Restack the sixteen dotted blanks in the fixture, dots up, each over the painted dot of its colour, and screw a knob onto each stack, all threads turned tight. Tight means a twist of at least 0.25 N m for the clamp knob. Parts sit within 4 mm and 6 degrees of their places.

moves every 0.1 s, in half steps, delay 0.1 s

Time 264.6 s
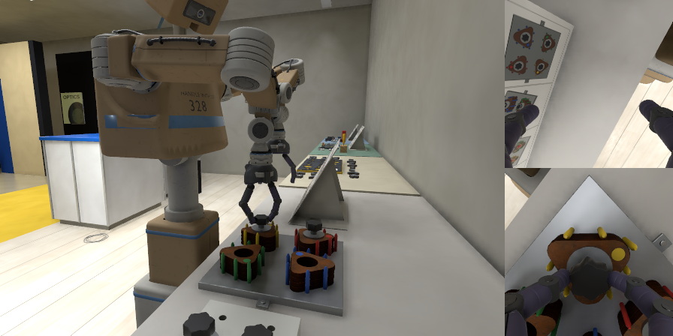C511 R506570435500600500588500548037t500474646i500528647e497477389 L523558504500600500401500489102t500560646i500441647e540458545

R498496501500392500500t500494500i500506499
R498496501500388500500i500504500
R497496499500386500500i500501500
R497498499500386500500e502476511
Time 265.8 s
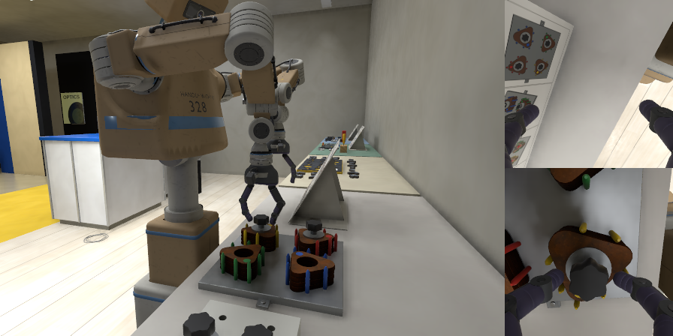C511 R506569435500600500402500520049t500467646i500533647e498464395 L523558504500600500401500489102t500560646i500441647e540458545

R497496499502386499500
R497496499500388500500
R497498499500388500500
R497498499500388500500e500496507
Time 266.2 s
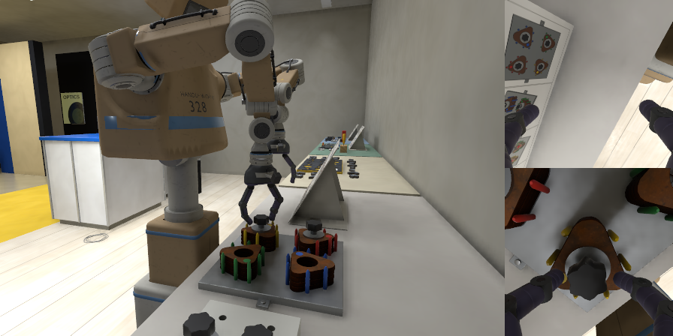C511 R506569435499600500419500441049t500467646i500533647e498460398 L523558504500600500401500489102t500560646i500441647e540458545

R496498501502386499500
R497498499502386499500e499500496
R499496498500388500500
R499496498500386500500e501504497
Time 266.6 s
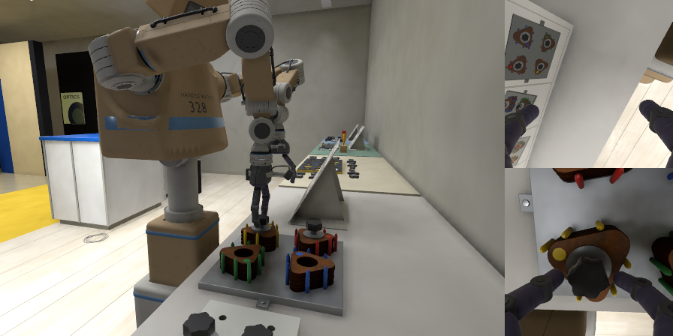C511 R506569435499600500489500401049t500467646i500533647e498459399 L523558504500600500401500489102t500560646i500441647e540458545

R498498501500386500500t500505500i500494500
R497498499502386499500t500511500i500488500
R497498499502394499500t500511500i500488500
R497498499500432500500t500505500i500496500
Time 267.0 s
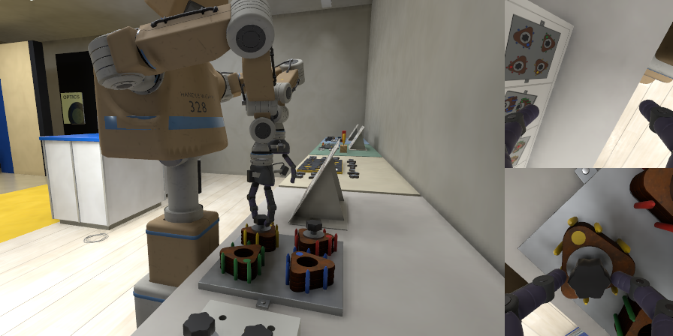C511 R506569435499600500565500424036t500473646i500526647e498457400 L523558504500600500401500489102t500560646i500441647e540458545

Rt500504499i500490497
R497498499500496500500t500512495i500477491
Rt500521491i500467484
R497496499502506499500i500468486
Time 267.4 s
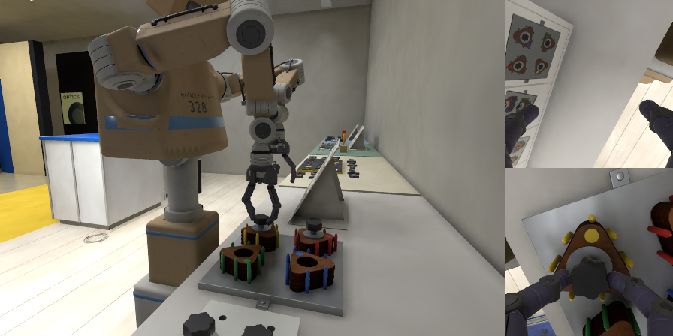C511 R506570435499600500580500439032t500475645i500524646e498457401 L523558504500600500401500489102t500560646i500441647e540458545

R498496501500542500500t500522492i500467486
R498496501500580500500
R497496499499600498500
R497496499499602498500
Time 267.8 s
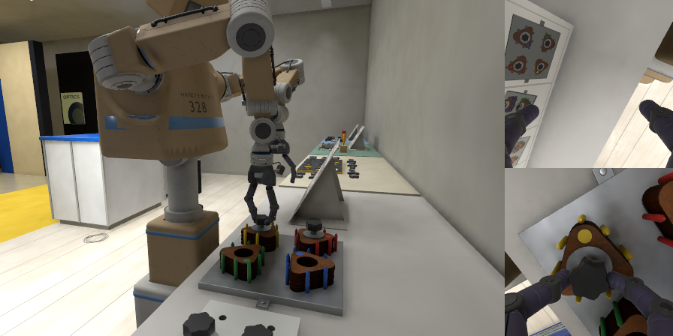C511 R506570435499600500551500414031t500476645i500524646e498460399 L523558504500600500401500489102t500560646i500441647e540458545

R497496499500604500500
R497496499500604500500
R497496499500602500500
R497496499500604500500
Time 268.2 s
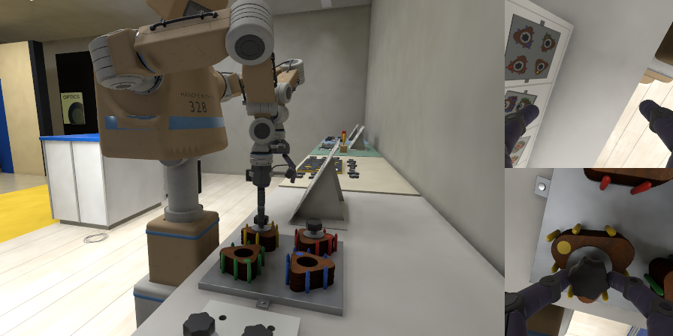C511 R506570435500600500478500402031t500476645i500524646e498464395 L523558504500600500401500489102t500560646i500441647e540458545

R497496499500604500500
R497496499500604500500e499514491
R497496499498604501500
R497496499498602501500
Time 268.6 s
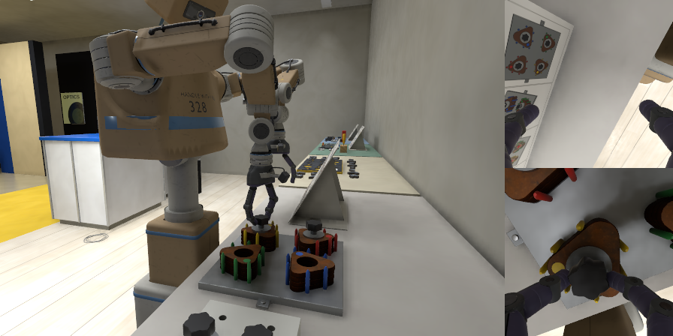C511 R506570435500600501417500444031t500476646i500524646e498468393 L523558504500600500401500489102t500560646i500441647e540458545

R496496498500604500500
R496496498500604500500
R496498498500602500500
R496498498500602500500e499514496 Le499502498
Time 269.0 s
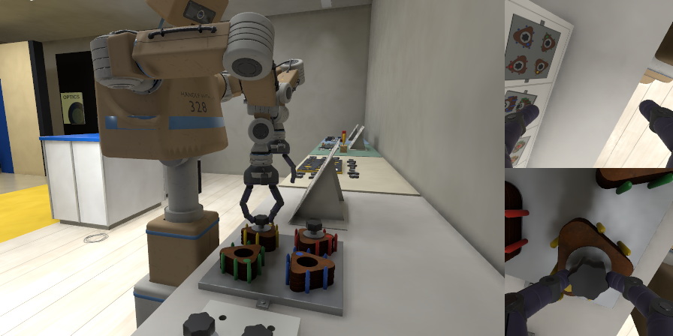C511 R506570435500600501401500516031t500476646i500524646e498472390 L523558504500600499401500489102t500560646i500441647e540458545

R496496498500604500500
R496496498498602501500
R496498498499586503500
R494498499500570500500
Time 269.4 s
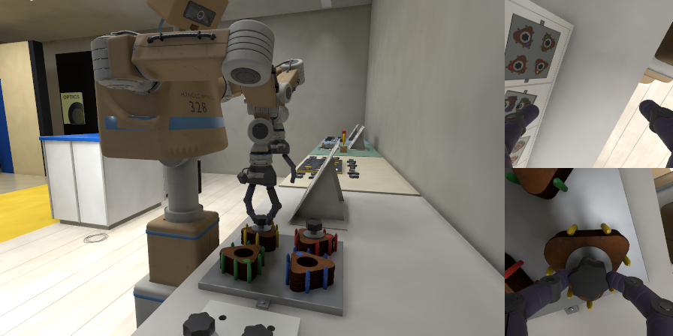C511 R507570435500600500437500578031t500476646i500524646e497475389 L523558504500600500401500489102t500560646i500441647e540458545

R494496499500560500500
R494496499500558500500e500494500
R494498499500558500500e503486505
R494498499500558500500
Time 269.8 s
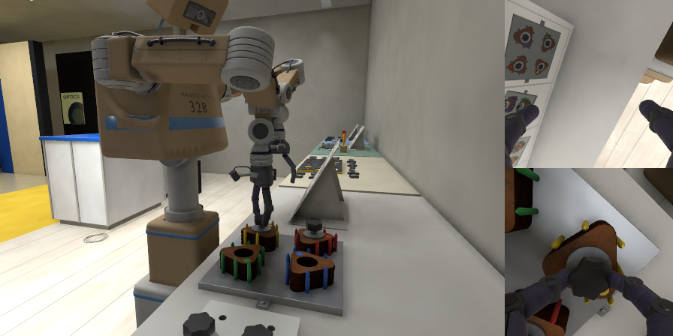C511 R507570435501600500477500597031t500476646i500524646e497475390 L523558504500600500401500489102t500560646i500441647e540459545

R494496499501558502500
R494498499501558502500
R494498499500558500500e499494503
R496498501500556500500e502484506
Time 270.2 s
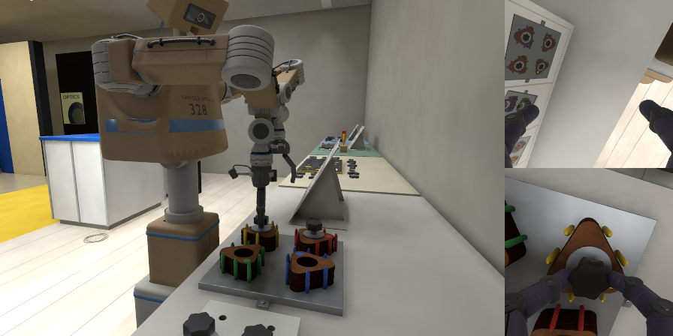C511 R507570435500600500519500598031t500476645i500524646e497476389 L523558504500600499401500489102t500560646i500441647e540458545

R497498499500492500500e498502497
Re498512494
hold
R497498499500500500500
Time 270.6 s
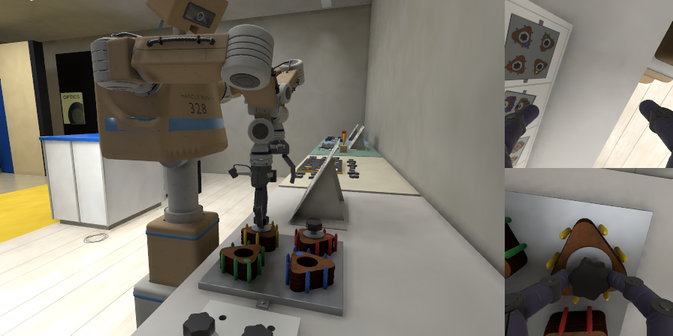C511 R507570435500600500521500598031t500476645i500524647e497476389 L523558504500600500401500489102t500560646i500441647e540459545

hold
R497498499500500500500
R497498499500512500500
R497498499500526500500e502488503 Le500504500
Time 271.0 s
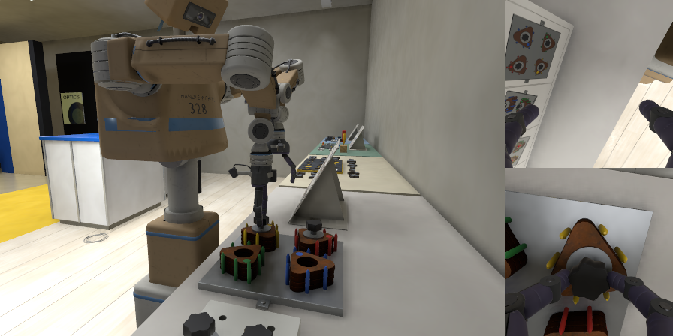C511 R506570435500600500523500597031t500476645i500524647e497476389 L523558504500600500401500489102t500560646i500441647e540459545

R497498499500522500500
hold
hold
Rt500518494i500472489
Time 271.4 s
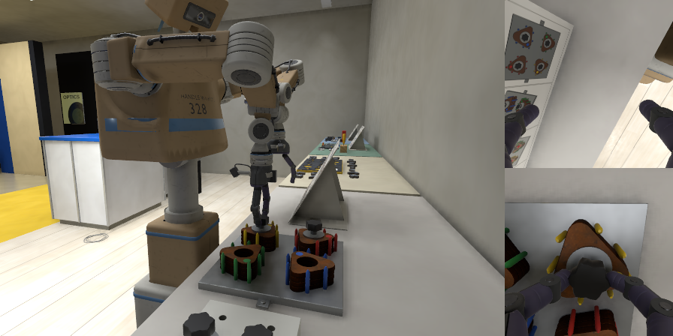C511 R506570435500600500534500594031t500476646i500524647e497475390 L523558504500600500401500489102t500560646i500441647e540459545

Rt500507498i500489497
R497496499t500499500i500501500
Rt500497500i500503500
Rt500495500i500504500
Rt500492500i500507500
Rt500494500
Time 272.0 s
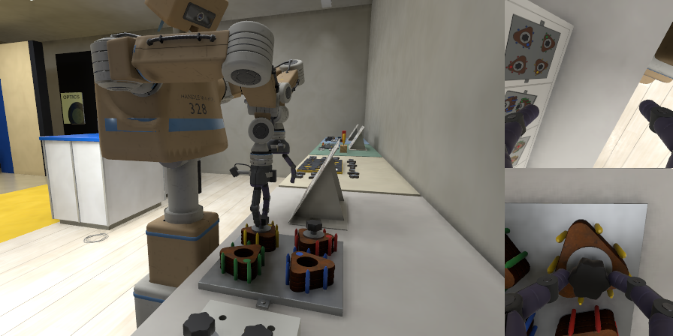C511 R506570435500600500534500594040t500472646i500528647e497475390 L523558504500600500401500489102t500560646i500441647e540459545

Ri500504500
R497494499
R497474499
R498452494500496500500
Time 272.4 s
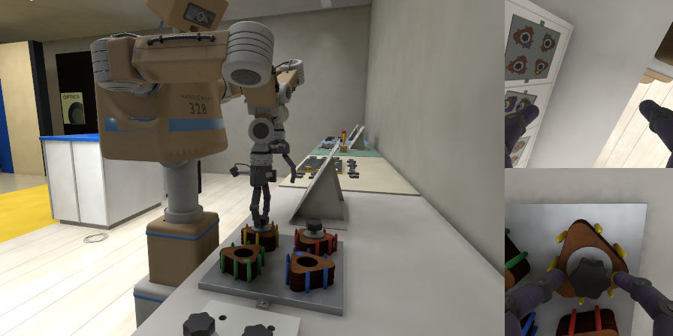C511 R506569435500600500535500594049t500467646i500533647e497473390 L523558504500600500401500489102t500560646i500441647e540459545

R497452473500480500500
R495464448500462500500
R494478428500448500500e471472438
R494486413500438500500e462474427
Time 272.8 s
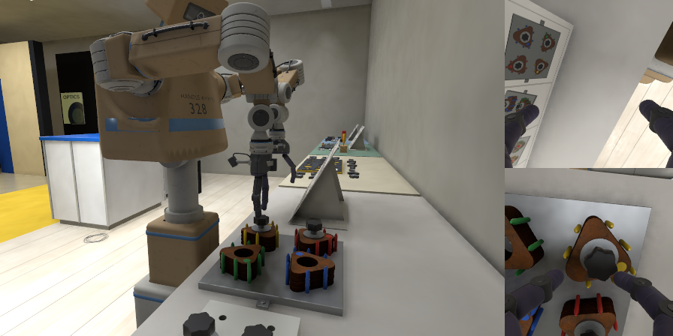C511 R506561428500600500517500599049t500467646i500533647e493466380 L523558504500600499401500489102t500560646i500441647e540459545

R492490407500434500500e456480429
R492492407500434500500e451484429
R493492409500434500500
R495494408498432501500
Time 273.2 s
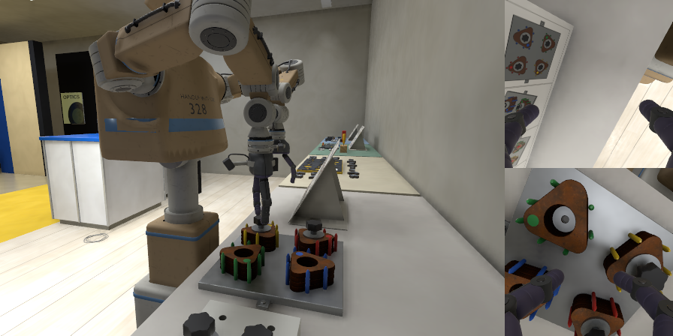C511 R505559408501600501470500595049t500467646i500533647e483462365 L523558504500600500401500489102t500560646i500441647e540459545

R493494409498432501500
R495494408498432501500
R494496411500434500500
R493498409499432498500
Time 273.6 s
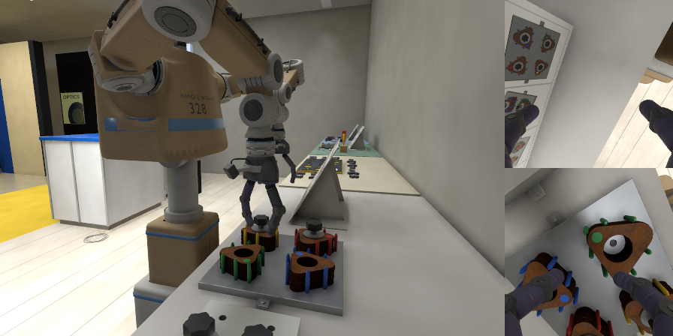C511 R504558389500600501429499570049t500467646i500533647e471461354 L523558503500600500401500489102t500560646i500441647e540459545

R493500409499432498500
R494500411497434499500
R495502412497434499500e464510478
R494502411497432499500e464518478
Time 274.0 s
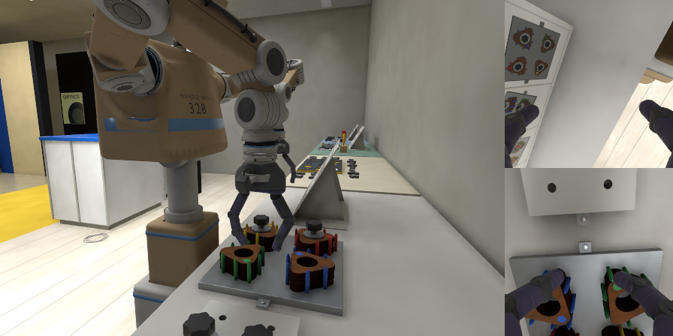C511 R503559369500600501404499529049t500467646i500533647e461462347 L522558503500600500401500489102t500560646i500441647e540459545

R494504411500432500500e468520480
R493504409499432498500e478514488
R494506411497432499500e485514491
R496504414497434499500
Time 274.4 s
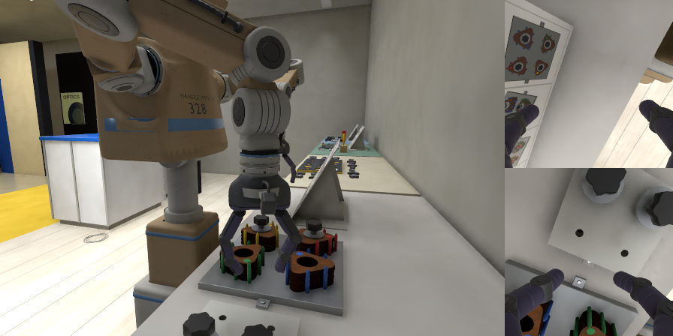C511 R502560350500600501402500481049t500467646i500533647e455466344 L522558503500600500401500489102t500560646i500441647e540459545

R496504417497436499500
R495504429497444499500e504516499
R494504444497456499500e508520502
R496502462499470498500e509516503
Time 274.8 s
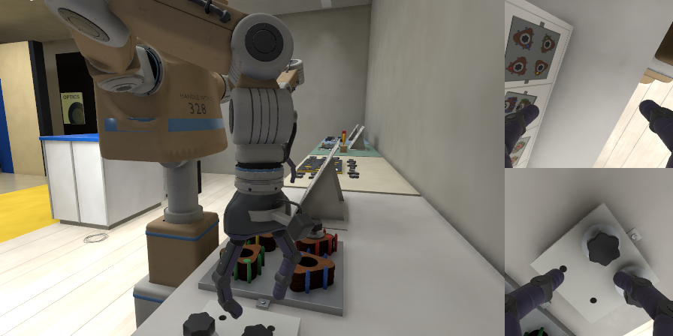C511 R501562333499600500419500441049t500467646i500533647e454468343 L523558503500600500401500489102t500560646i500441647e540459545

R498498482499482498500e507510503
R498496497
hold
hold
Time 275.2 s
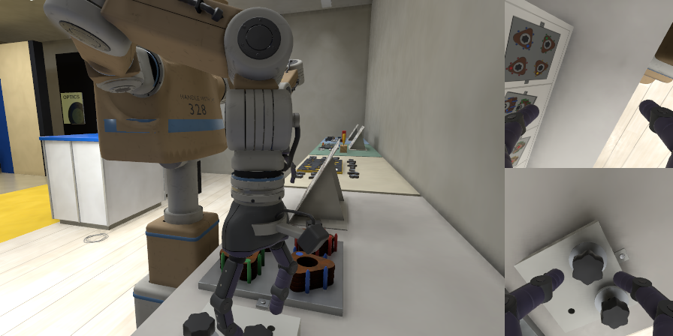C511 R501563329500600500426500433049t500467646i500533647e454469343 L523558503500600500401500489102t500560646i500441647e540459545

hold
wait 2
R497498507
hold
R498496504
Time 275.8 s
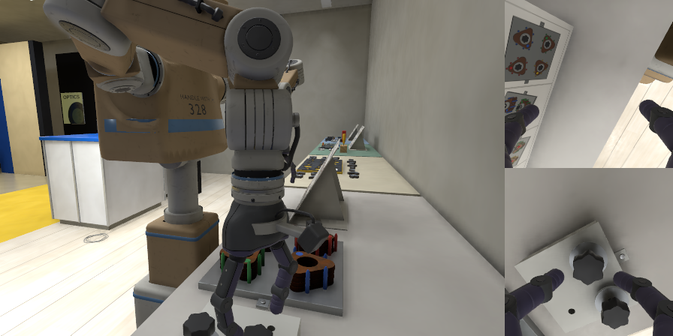C511 R501563329500600500426500433049t500467646i500533647e454469343 L523558503500600500401500489102t500560646i500441647e540459545

hold
hold
R498512504500502500500
R498526504
R499530503
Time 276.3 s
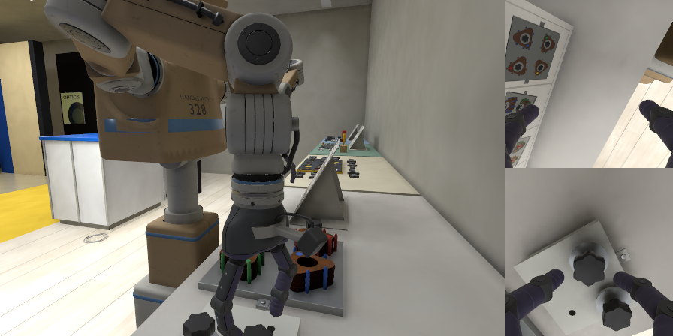C511 R501566329499600500425500434049t500467646i500533647e455471343 L523558503500600500401500489102t500560646i500441647e540459545

R499526503t500505501i500494500
R497516502t500511501i500488500
R497506502t500512500i500488500
Rt500503499i500496499
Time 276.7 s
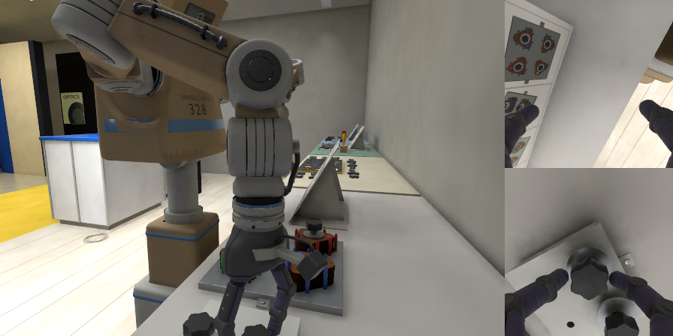C511 R501570329500600500425500434035t500474647i500526647e456473344 L523558503500600500401500489102t500560646i500441647e540459545

Rt500509496i500486495
Rt500517493i500473489
Rt500523491i500467485
R498492504
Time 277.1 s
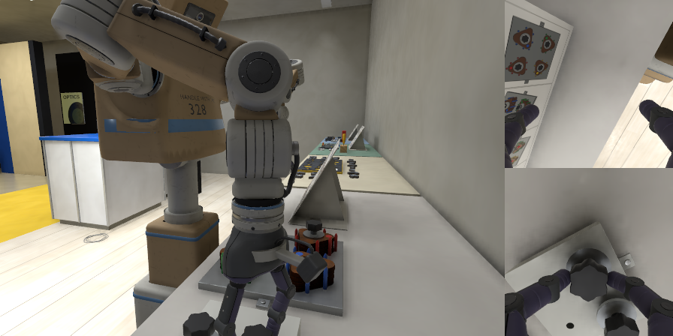C511 R501570329500600500425500433032t500475645i500524646e456473344 L523558503500600500401500489102t500560646i500441647e540459545

R498468504t500523491i500468486
R498440504
R498422504
R500414507500498500500
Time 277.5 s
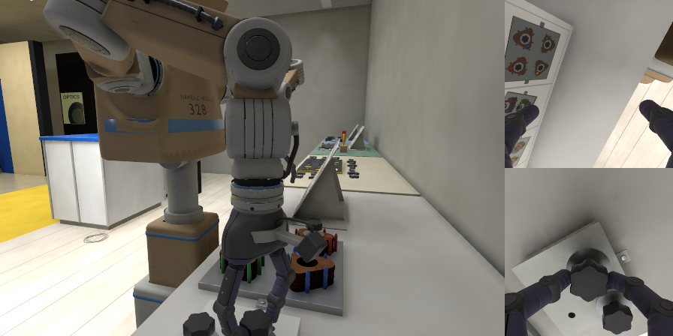C511 R501561329500600500425500433032t500476645i500524646e453469343 L523558503500600500401500489102t500560646i500441647e540459545

R508422523500488500500
R518438546499476503500
R529462570499462503500
R537478590500450500500
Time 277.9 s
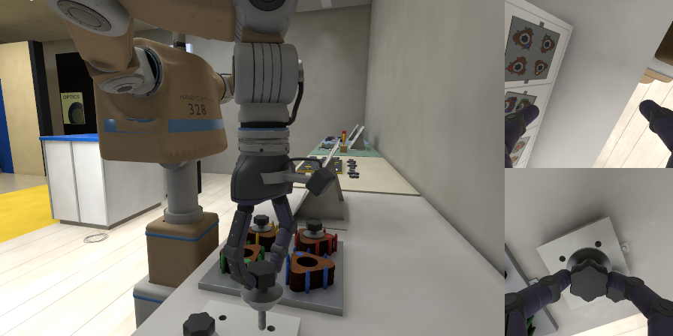C511 R505549337500600500437499422032t500476645i500524646e455462345 L523558503500600500401500489102t500560646i500441647e540459545

R540488598500444500500
R541492600500444500500e553484530
R541498600503444501500e559486536
R541500600503444501500
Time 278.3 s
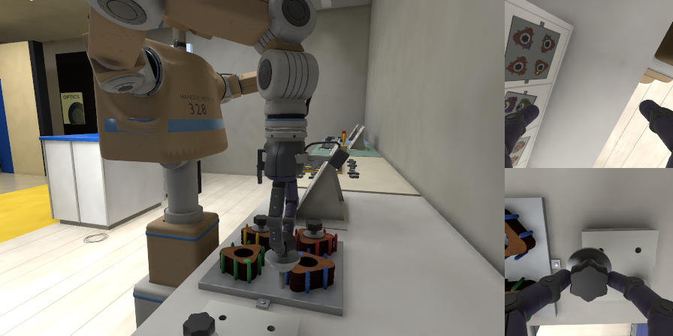C511 R514548358500600499474499404032t500476645i500524646e465459350 L523558503500600500401500489102t500560646i500441647e540459545

R541504600500444500500
R541508600500444500500
R540512598502444499500
R537518593502446499500
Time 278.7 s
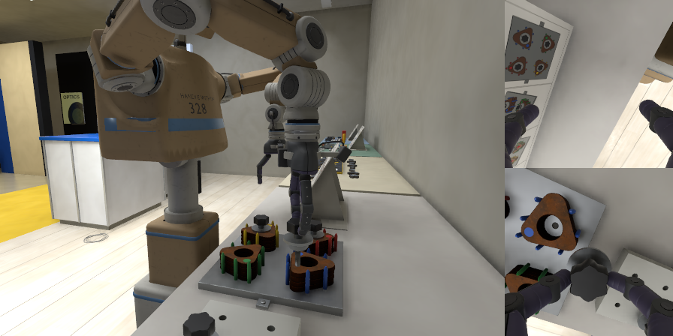C511 R523551378499600499515499401032t500476645i500524646e478459360 L523558503500600500401500489102t500560646i500441647e540459545

R530534579502456499500
R521552558500468500500
R510556529501484497500
R502548511501494497500
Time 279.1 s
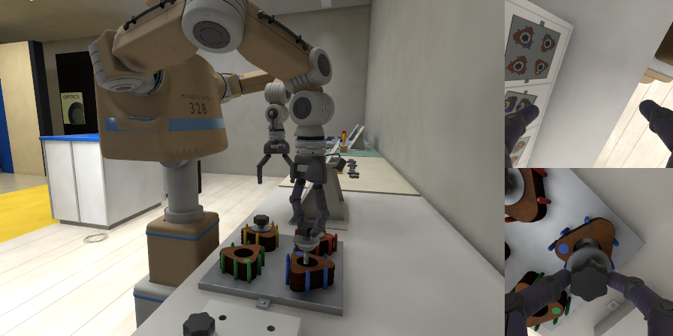C511 R529561391499600499539500408032t500476645i500524646e486465369 L523558504500600500401500489102t500560646i500441647e540459545

R497524499
hold
hold
hold
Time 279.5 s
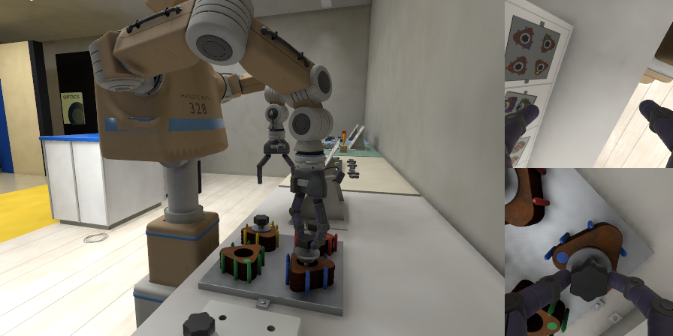C511 R529565391500600500539499408032t500476645i500524646e487468369 L523558503500600500401500489102t500560646i500441647e540459545

hold
hold
hold
R497494499
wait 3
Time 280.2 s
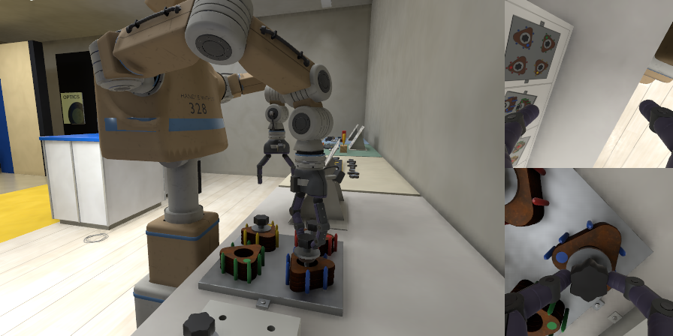C511 R529565390500600500539499408032t500476645i500524646e487467369 L523558503500600500401500489102t500560646i500441647e540459545

R497498502500492500500
R496502505500478500500
R496504505500474500500
R497506502500484500500
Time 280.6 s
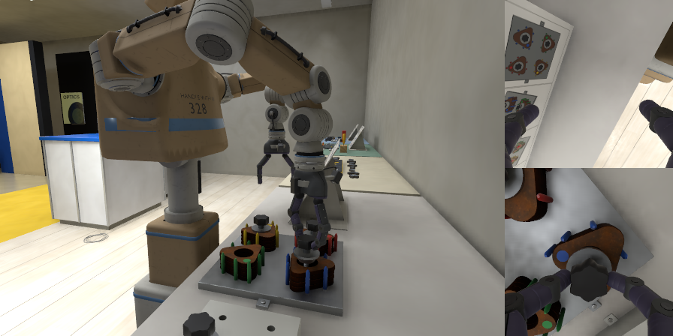C511 R529566391500600500550500413032t500476645i500524646e487467369 L523558503500600500401500489102t500560646i500441647e540459545

R498506501
R498504501
R497504499
R499506498
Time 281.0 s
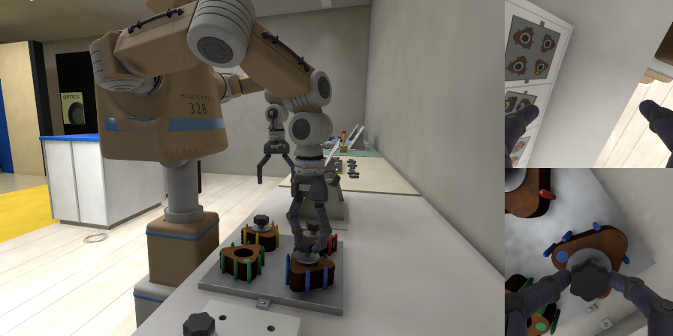C511 R529568391500600500552500414032t500476645i500524646e487469370 L523558503500600500401500489102t500560646i500441647e540459545

hold
R497494502
hold
hold
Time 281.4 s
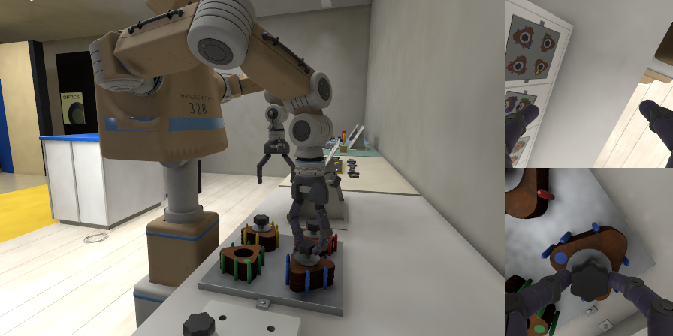C511 R529568391500600500551500414032t500476645i500524646e488469370 L523558503500600500401500489102t500560646i500441647e540459545

R496496501
hold
hold
R496496501500546500500
R496496501500594500500
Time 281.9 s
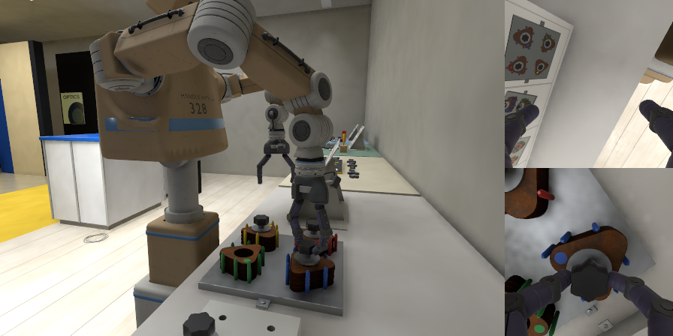C511 R529568391500600500541500409032t500476645i500525646e487470369 L523558504500600500401500489102t500560646i500441647e540459545

R496496501500614500500
R496496501500614500500t500521492i500467485
R495496503500616500500
R495496503501618502500
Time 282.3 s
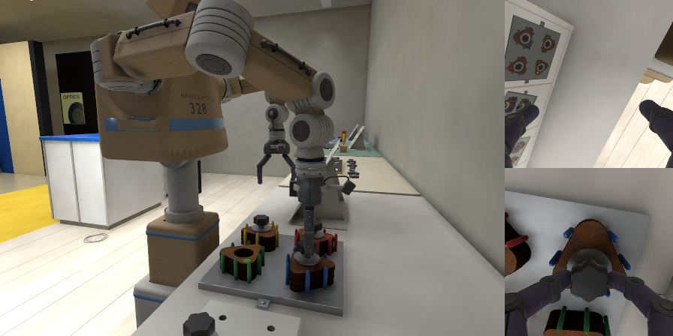C511 R529568390500600500461500408032t500476645i500525646e486474368 L523558503500600500401500489102t500560646i500441647e540459545

R495496503501618502500e505508504
R496496505500616500500
R496496505498612501500e503502508
R497496507500616500500e507498507
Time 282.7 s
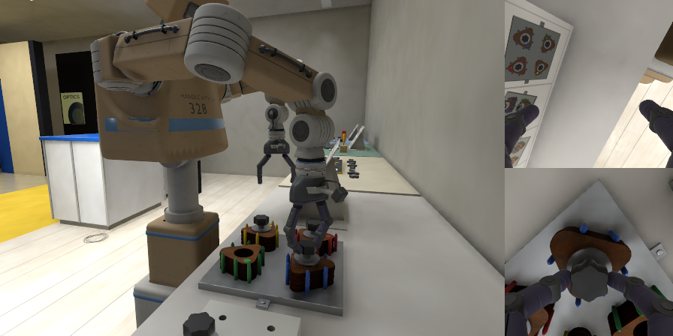C511 R529568390500600500405500468032t500476645i500524646e486476367 L523558503500600500401500489102t500560646i500441647e540459545

R497496507500616500500e502498506
R497496507500614500500e506502506
R500496507500616500500e504506507
R500496507500616500500e507502507
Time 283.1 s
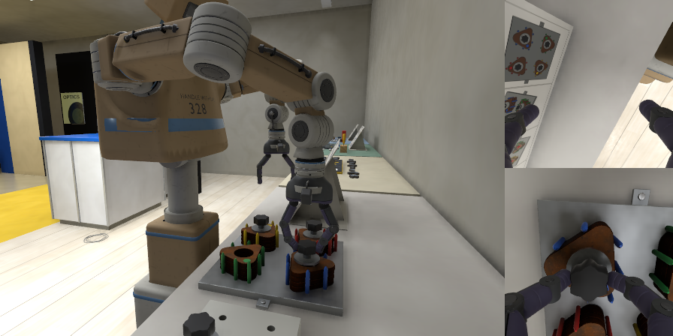C511 R529568390500600500413500549032t500476645i500524646e486476367 L523558503500600500401500489102t500560646i500441647e540459545

R500496507502616499500e504502502
R502496506502616499500e505498504
R502496506502614499500
R502496506500618500500e507500507
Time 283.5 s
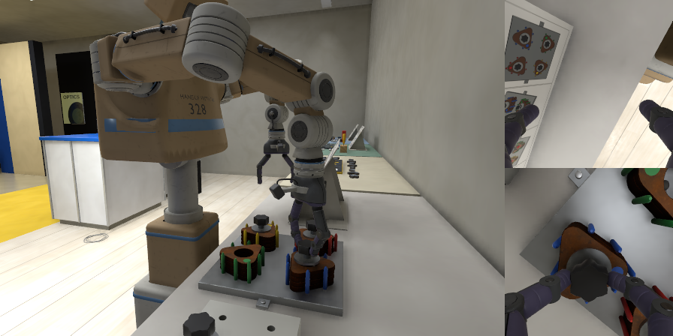C511 R528568390500600500477500597032t500476645i500524646e486476367 L522558503500600500401500489102t500560646i500441647e540459545

R503496505500618500500
R502496503500614500500e504496507
R502496503502616499500
R502496503501616497500e504498502
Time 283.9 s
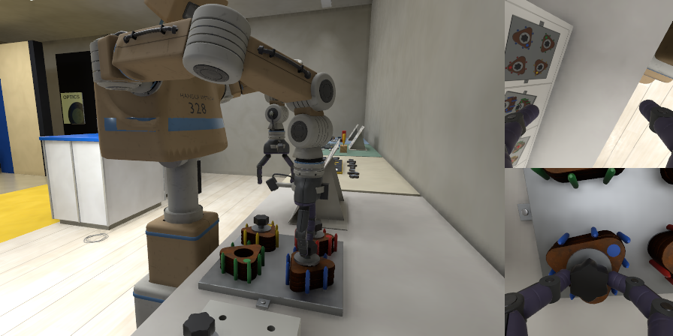C511 R528568391500600500558500582032t500476645i500524646e486476367 L523558504500600500401500489102t500560646i500441647e540459545

R501496502499616498500e503496505
R503496501500618500500e504498507
R501496502500616500500e503506505
R500498500500612500500t500517494i500475490e503502505
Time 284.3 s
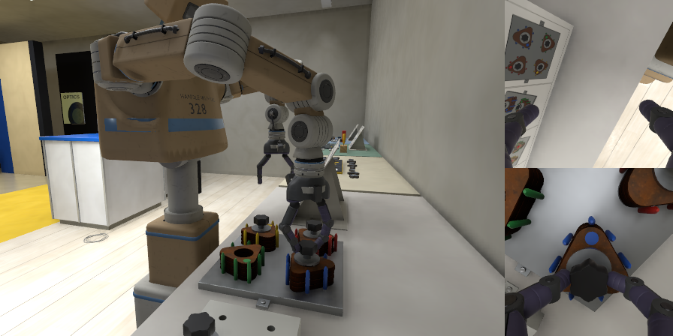C511 R529568391500600500599500511032t500476645i500524646e486476368 L523558504500600500401500489102t500560646i500441647e540459545

R500498500499602498500t500506499i500491498
R499498498499580498500t500499500i500501500
R497498499502518499500t500497500i500503500
R497498499500452500500t500496500i500505500e504486507
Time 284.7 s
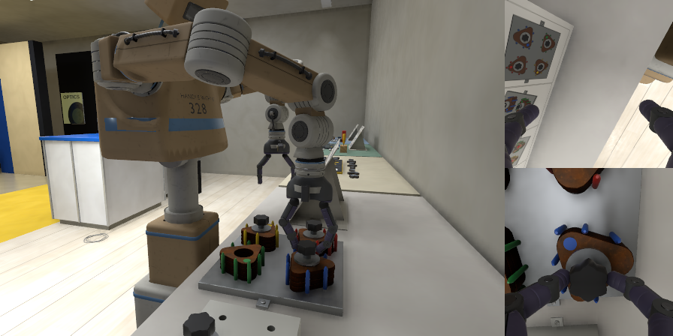C511 R529568391500600500592500462036t500473646i500526646e486477367 L523558504500600500401500489102t500560646i500441647e540459545

R497498499499408498500t500494500i500507500
R497496502500392500500t500495500
R497496502500386500500i500503500
R499496503500386500500
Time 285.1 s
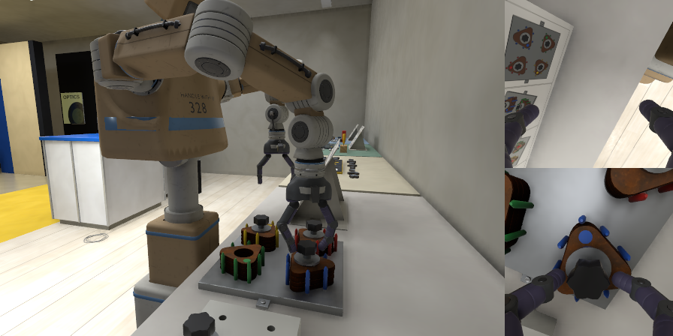C511 R529568391500600500594500534048t500467646i500532646e487473368 L523558503500600500401500489102t500560646i500441647e540459545

R497498502500386500500e508476512
R497498502500386500500
R497496499500386500500
R498496501500384500500
